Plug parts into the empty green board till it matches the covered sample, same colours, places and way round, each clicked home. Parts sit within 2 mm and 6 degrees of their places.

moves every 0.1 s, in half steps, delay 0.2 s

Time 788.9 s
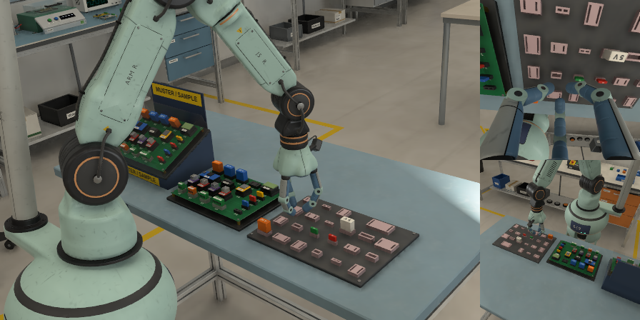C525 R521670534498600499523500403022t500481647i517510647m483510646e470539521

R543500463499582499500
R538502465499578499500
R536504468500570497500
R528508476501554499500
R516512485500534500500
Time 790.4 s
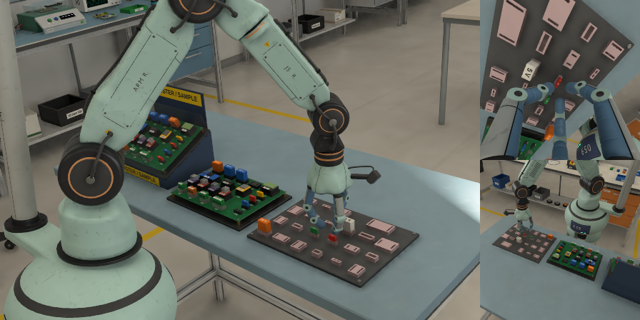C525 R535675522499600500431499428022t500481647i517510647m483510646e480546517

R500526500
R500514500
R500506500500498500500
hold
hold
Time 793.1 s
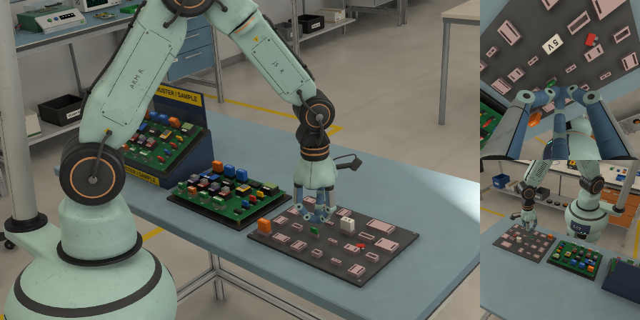C525 R526672528499600499481499402000t500492646i506504646m493504645e473541520

R457500531500422503500t500505498i495497497m505497498
R475500518501452501500t500506497i493496496m506497497
R492500506t500506497m506496496
hold
R500500500500500500500t500505496i502501499m498501499
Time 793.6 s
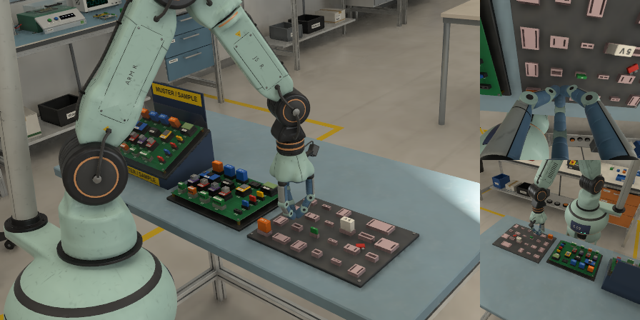C525 R516672535498600499540500408000t500493647i506504647m494504647e468539522

Rt500519487i506503500m494504500
Rt500522484i506503500m494503500
Rt500521484i507502500m493502500
Rt500519481i507502499m493502499
Rt500515480i506503499m494503499
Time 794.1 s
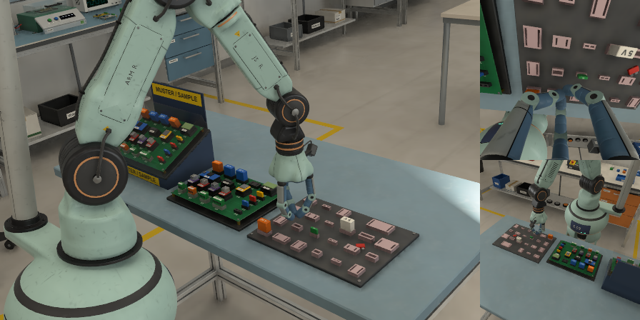C525 R516672535498600499540500408010t500510635i512508648m488508647e468539522

Rt500510483i507504500m493504500
Rt500504490
Rt500501493
Rt500500494m499501500
Rt500500493
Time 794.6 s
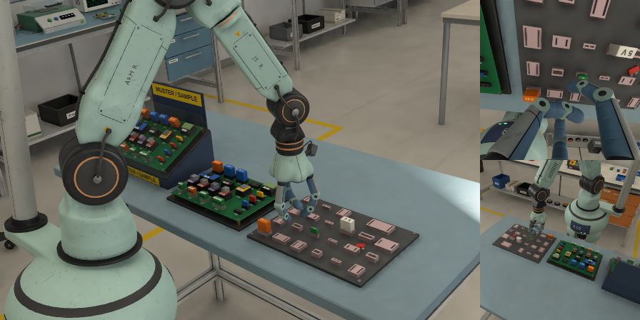C525 R516672535498600499540500408035t500528611i521512647m479512647e468539522

hold
hold
Ri495497500m505497500
Ri494497501m506497501
Ri494497501m506497501
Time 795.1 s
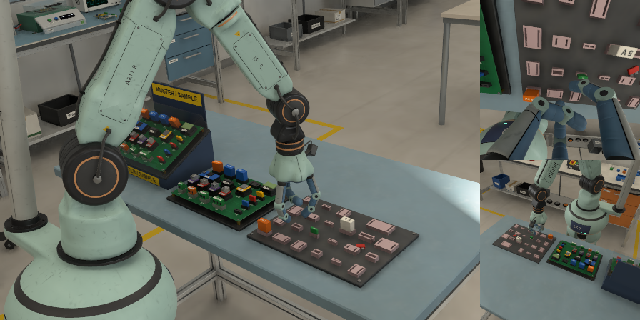C525 R516672535498600499540500408035t500528603i521512647m479512647e468539522

Ri493496500m506497501
Ri492495499m507496500
Rm507496499
hold
hold
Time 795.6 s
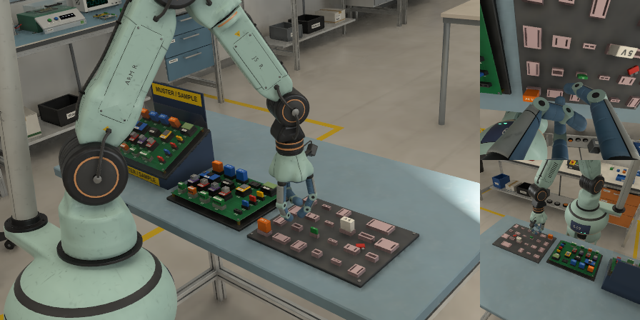C525 R516672535498600499540500408020t500528603i511506647m488507648e468539522

hold
hold
R504494498
R510490495500504500500
R531492488500512500500
R556498478500522500500t500499497
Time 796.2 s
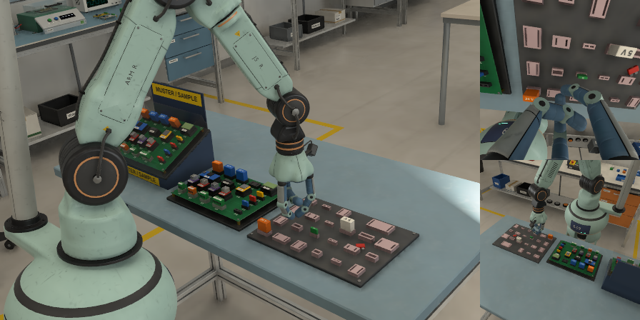C525 R517671535498600499540500408016t500528603i509505647m492505647e468538521

R584502466500532500500
R605506458500540500500
R605520458501540499500t500500499
R591530464500536497500
R566528474499526499500
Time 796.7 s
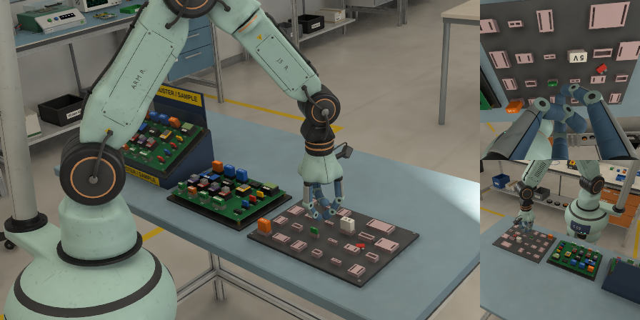C525 R537672527498600500513500401015t500527600i509505647m492505647e482547518

R539520485499516499500t500500501
R518512492t500501502
R506504497500502497500
hold
Rt500499498
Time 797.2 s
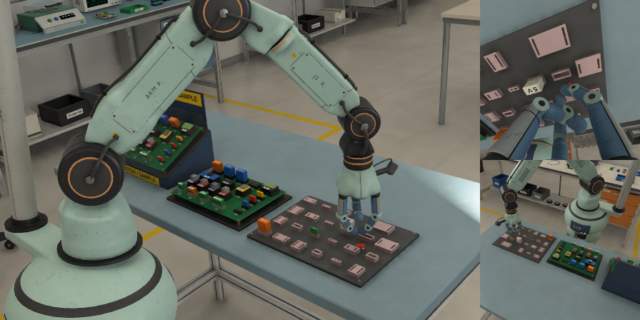C525 R550677522498600500496500400016t500528601i509505647m492505647e489554516

hold
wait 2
R503508500500502500500
R506516497500506500500t500500501
R504522498
R501520499t500501502
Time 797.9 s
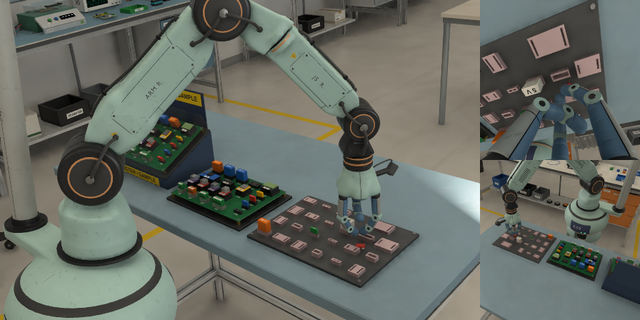C525 R550678521499600500495500400015t500527599i509505647m492505647e490555516

R500514500t500501502
R500508500500498500500t500500501
R500504497500490500500t500499498
R498502493500480500500t500499497
R498500490500472500500
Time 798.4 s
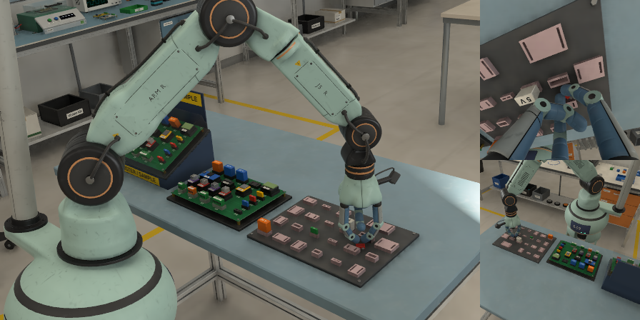C525 R551682521499600500495500400016t500528601i509505647m492505647e492556516

R500500492500468500500
R503500491500476500500
R505500489t500500501
R508500486500502500500t500501502
R508500486500510500500
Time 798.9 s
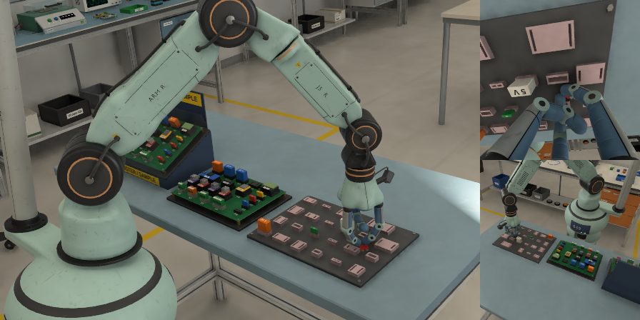C525 R551683519499600500517500401015t500527599i509505647m492505647e492556515

R508500486500516500500t500501502
R508500486500518500500t500500501
Rt500499498
R501500499m499501500
R500498503m498501500
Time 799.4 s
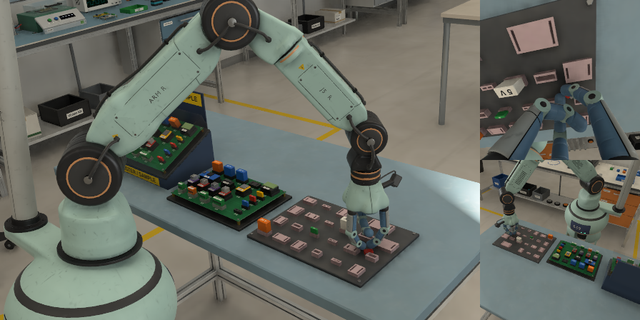C525 R553682515499600500506500400015t500528601i509505647m492504647e493557513

R499492504
R499478504m499500500
R499462504t500500501m501500500
R500452503500496500500t500501501
R499450501500488500500t500501502
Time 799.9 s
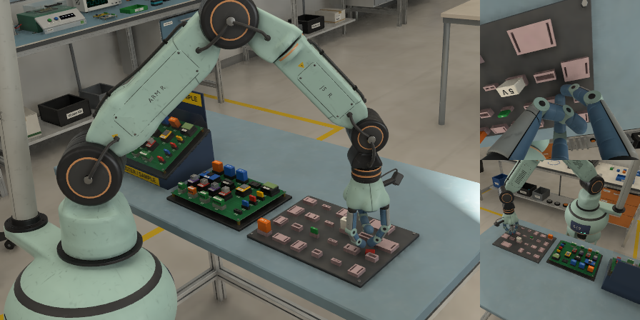C525 R553679516499600500506500400016t500527599i509505647m491505647e491555514

R499458499500484500500t500501502
R498472496500484500500t500500501
R500488497500490500500t500499498
R501496499
hold
